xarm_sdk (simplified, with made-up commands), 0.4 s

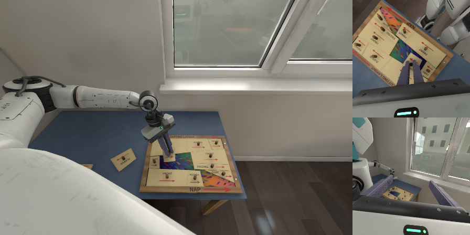R 254 -394 523, 58 80 -13, 80 -59 -8, 128. L 376 186 78, -10 -32 -94, -95 31 0, 11. Base. Head 26 46. Camera 142 35 587, 62 31 -72, 44 -90 0
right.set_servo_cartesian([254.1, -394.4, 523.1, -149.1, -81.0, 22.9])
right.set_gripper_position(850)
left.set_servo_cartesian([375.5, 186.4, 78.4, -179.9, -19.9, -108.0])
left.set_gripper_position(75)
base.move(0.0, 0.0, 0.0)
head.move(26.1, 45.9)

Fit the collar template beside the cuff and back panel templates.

right.set_servo_cartesian([254.0, -394.4, 523.0, -149.1, -81.0, 22.9])
left.set_servo_cartesian([360.4, 190.3, 69.7, -180.1, -20.1, -114.3])
left.set_gripper_position(2)
head.move(25.9, 45.8)
